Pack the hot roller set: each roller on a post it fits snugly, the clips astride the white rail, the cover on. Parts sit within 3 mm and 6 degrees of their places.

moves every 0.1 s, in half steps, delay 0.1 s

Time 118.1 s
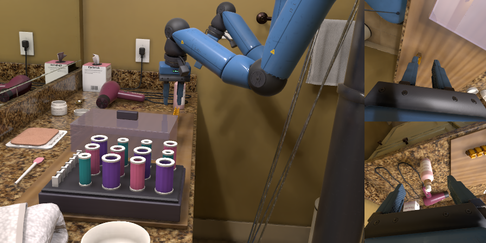C517 R521553622461592507484500401094e585543565 L498574542499598517400500494033e555535480

L509540538501520502500
L504528517
hold
hold
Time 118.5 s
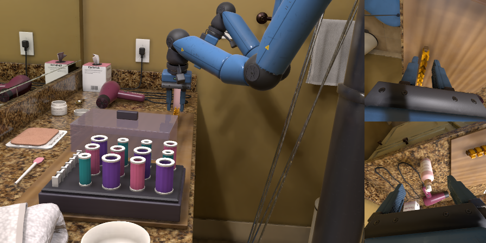C517 R521553622461592506484500401094e585543565 L500581550501598517400500506033e554534482

L500498500500500500500
L500500500
L500502500
L500516500
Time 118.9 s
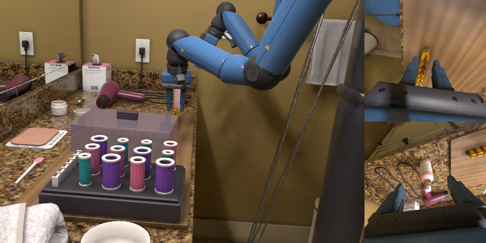C517 R521553622461592506484500401094e585543565 L500581550501598517400500506033e554534482

L502532499
L502538499499500498500
L500534500
L500528500
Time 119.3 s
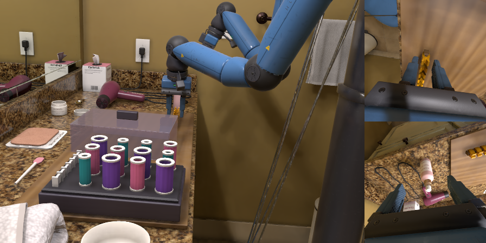C517 R521553622461592506484500401094e585543565 L500588550501599517400501506033e554534482

L500522500
L500512500
hold
hold
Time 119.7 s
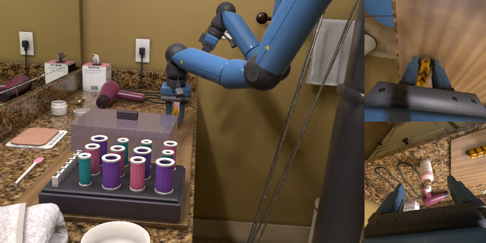C517 R521553622461592506484500401094e585543565 L500592550501599517400500506033e554534482

L500500500500500500478
hold
hold
hold
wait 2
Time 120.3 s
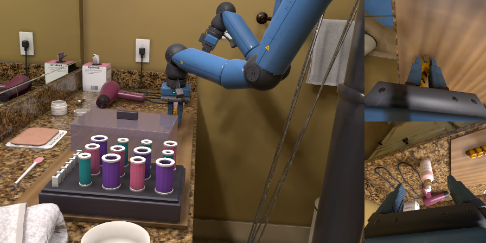C517 R521553622461592506484500401094e585543565 L500592550501599517400500506018e554534482

L502494499
L500466497500500500492
L498436494
L488418479
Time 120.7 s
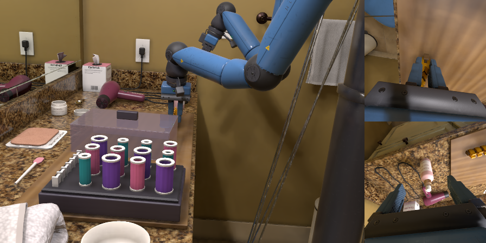C517 R521553622461592506484500401094e585543565 L500587549501599517400500506018e554534482

L478416457500500500500
L468430432
L459446416500500500500
L453464408501500502500
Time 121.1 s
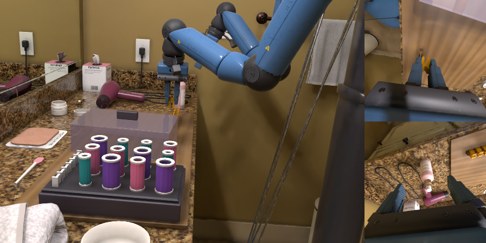C517 R521553622461592506484500401094e585543565 L495570538501598518400500506018e552535477

L453476404502500503500
L451482402502500506500
L450484403501500509500
L450486403501500509500
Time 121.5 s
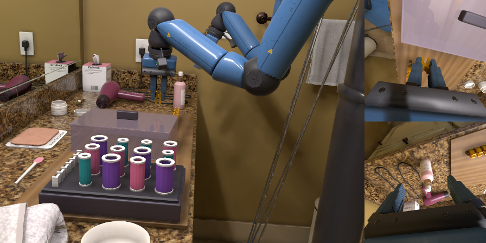C517 R521553622461592506484500401094e585543565 L484565517498598520400496506018e550536470

L450486403501500509500
L450486403500500507500
L450488403499500508500
L450488403497500507500
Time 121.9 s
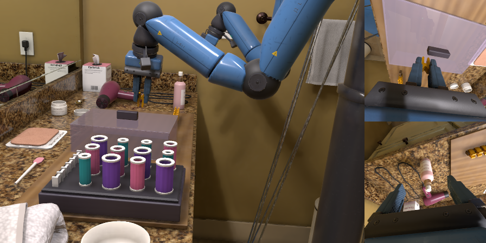C517 R521553622461592506484500401094e585543565 L473561496492597521401490506018e547536463

L450486403497500507500
L450484403497500507500
L451486402496500505500
L451488402494500502500
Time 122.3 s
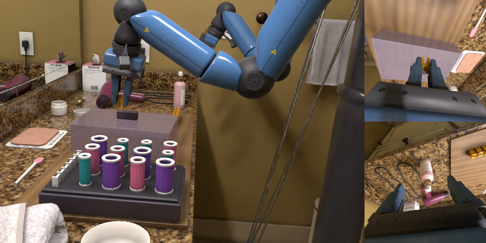C517 R521553622461592506484500401094e585543565 L462559475487597520401486507018e541533456

L451492402
L451502402496500498500
L454514405497500495500
L463538419497500492500
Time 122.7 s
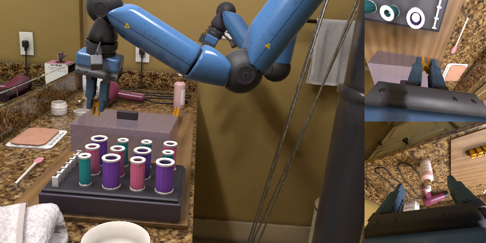C517 R521553622461592506484500401094e585543565 L451558453489598517401487507018e531528449

L473558436499500491500
L487558463501500487500
L496544488503500483500
L501524502501500487500
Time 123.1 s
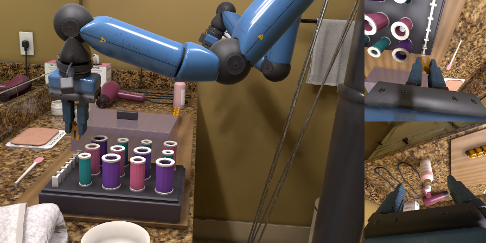C517 R521553622461592506484500401094e585543565 L446569441498598518400496507018e524522444

L502506503
hold
hold
hold
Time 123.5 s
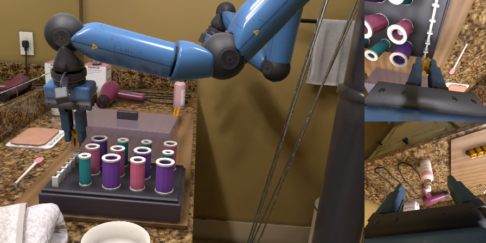C517 R521553622461592506484500401094e585543565 L446571442501598517400500507018e523522445

hold
L502510499500498500500
L503518500
L503520500
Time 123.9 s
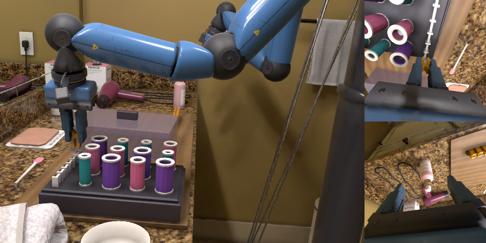C517 R521553622461592506484500401094e585543565 L446573442501598518400500507018e524522445

L500518500498500501500
L500518500
L500518500
L500518500
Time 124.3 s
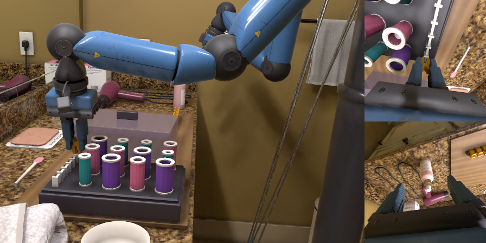C517 R521553622461592506484500401094e585543565 L446577442501599517400500507018e524523445

L500516500500500500510
L500508500500500500507
hold
hold
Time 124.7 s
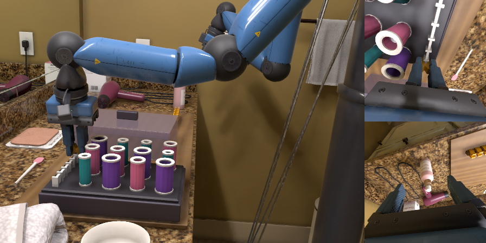C517 R521553622461592506484500401094e585543565 L446580442501599517400500507022e524522445

L502494499
L500472500500500503500
L501446502501500504500
L507428517500500507500
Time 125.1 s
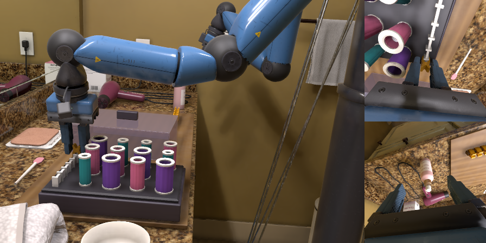C517 R521553622461592506484500401094e585543565 L446576442500599517400498507025e525523445

L514424534498500511508
L526438562500500510500
L539460585500500507500
L545482596501500504500
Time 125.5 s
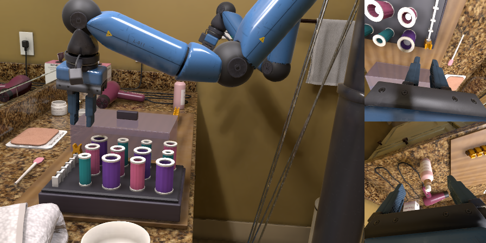C517 R521553622461592507484500401094e585543565 L450561452492598516401491506031e532528450

L545498600503500500500
L545508600504500499500
L547512599
L547514596503500498500
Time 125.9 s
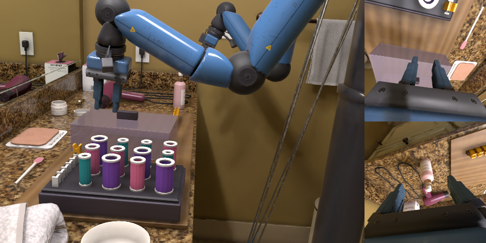C517 R521553622461592506484500401094e585543565 L460561473491598518401490506033e541533458

L547512596504500495500
L549512598503500493500
L547512599500500493500
L549514598500500493500
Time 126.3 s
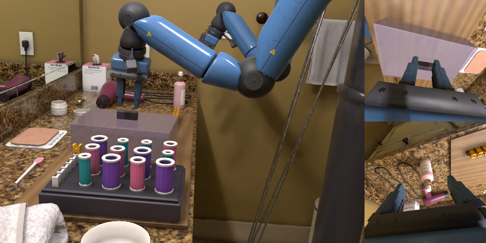C517 R521553622461592507484500401094e585543565 L471564495494598519400493506033e546535465

L547514596500500493500
L547514596499500491500
L547512596500500493500
L547512596
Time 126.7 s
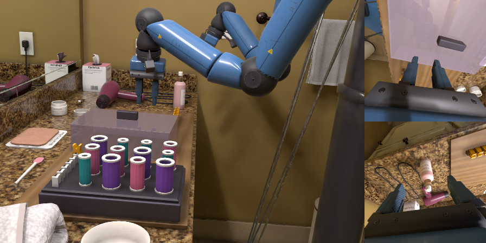C517 R521553622461592507484500401094e585543565 L481567516500599517400499506033e549535472

L547512596
L546514597
L545518596
L545526593
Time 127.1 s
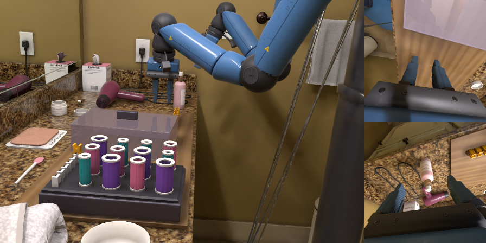C517 R521553622461592507484500401094e585543565 L492570538501598517400500506033e551534480

L542532588
L530540564
L517544539
L509530516
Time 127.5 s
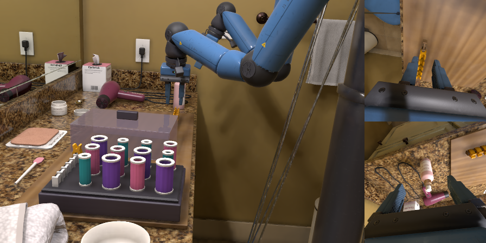C517 R521553622461592506484500401094e585543565 L500578554501599517400500506033e553532486

hold
hold
hold
L499516498499500498500
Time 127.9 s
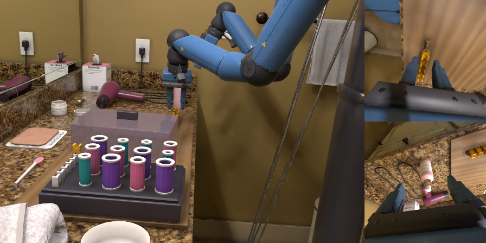C517 R521553622461592506484500401094e585543565 L500581555501598518400500506033e553532486

L499534498
L500538500
L500534500
L502528499
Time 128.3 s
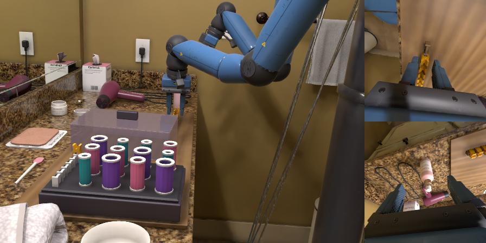C517 R521553622461592506484500401094e585543565 L500587555501599517400501506033e553532486

L502522499
L500514500
L500504500
hold
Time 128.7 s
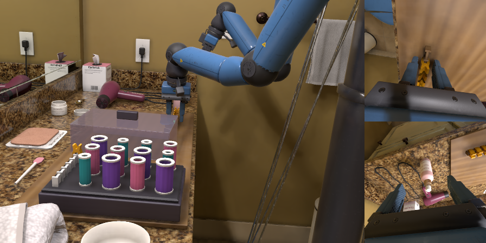C517 R521553622461592506484500401094e585543565 L500592555501599517400500506033e553532486

L500500500500500500478
hold
hold
hold
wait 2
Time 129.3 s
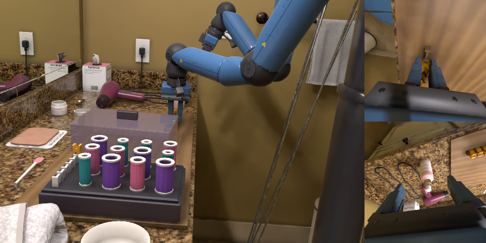C517 R521553622461592506484500401094e585543565 L500592555501599517400500506018e553532486

L500494500
L500466500500500500492
L498436494
L491420477
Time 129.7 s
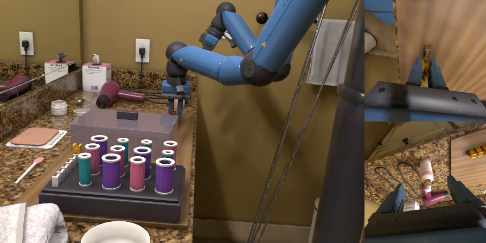C517 R521553622461592506484500401094e585543565 L500587555501598517400500506018e553532485

L482416457
L470428433
L462446417
L456464409500500500500
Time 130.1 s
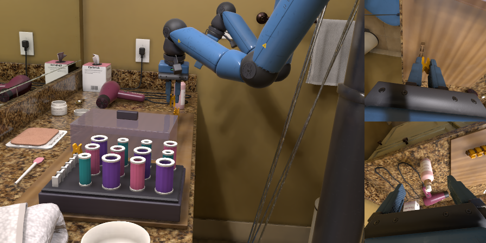C517 R521553622461592506484500401094e585543565 L495570544501598518400500506018e551534480

L454476403
L454484403501500504500
L454486403503500508500
L454486403504500509500
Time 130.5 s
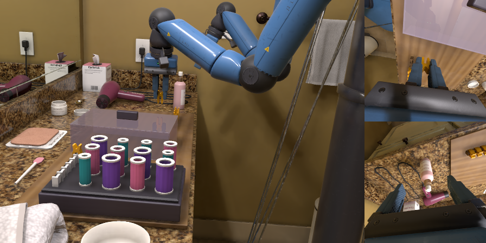C517 R521553622461592506484500401094e585543565 L485565523499598519400498506018e550535472

L453486401501500509500
L453488401500500510500
L454488403499500508500
L453488404499500508500
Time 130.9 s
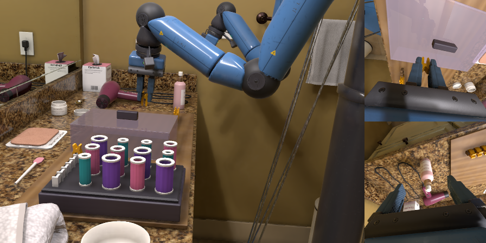C517 R521553622461592506484500401094e585543565 L475562501492598521401491506018e548536464

L453488404499500508500
L454488403497500507500
L455486400496500505500
L455486400495500503500
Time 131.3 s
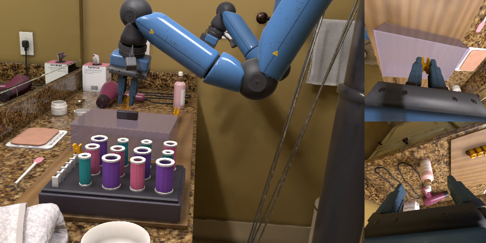C517 R521553622461592506484500401094e585543565 L465560480488597520401486506018e543535458

L456488402
L454488403496500501500
L454492403
L457502403496500498500
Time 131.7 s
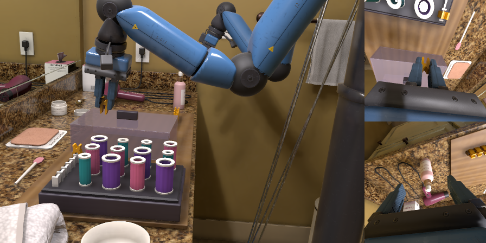C517 R521553622461592506484500401094e585543565 L455557458487598517401485507018e535530451

L460516404497500495500
L466540419497500492500
L474560438499500491500
L488558465501500487500
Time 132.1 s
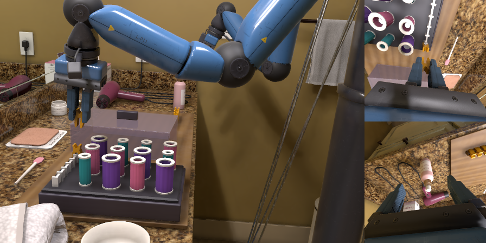C517 R521553622461592506484500401094e585543565 L446563439492598516401491508018e527524443

L499544488503500483500
L503522500501500487500
L501506502
hold
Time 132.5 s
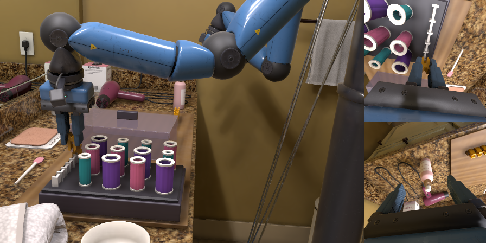C517 R521553622461592506484500401094e585543565 L445571436501598517400500507018e523521442

hold
L503508500
L503518500500498500500
L502522499
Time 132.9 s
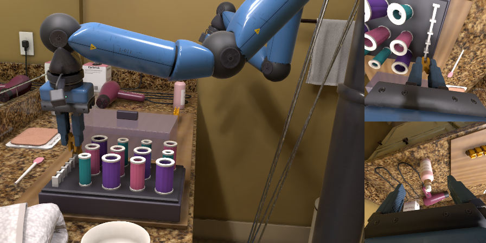C517 R521553622461592506484500401094e585543565 L446573436501599517400500507018e523521442

L500520500
L500518500
L501518502
L503518500
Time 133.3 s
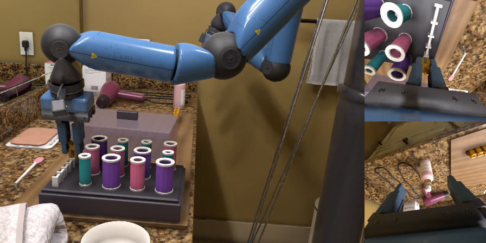C517 R521553622461592506484500401094e585543565 L446577436501599517400500507018e523521442

L500516500501500502510
L500508500501500502507
L500502500500500500500
hold
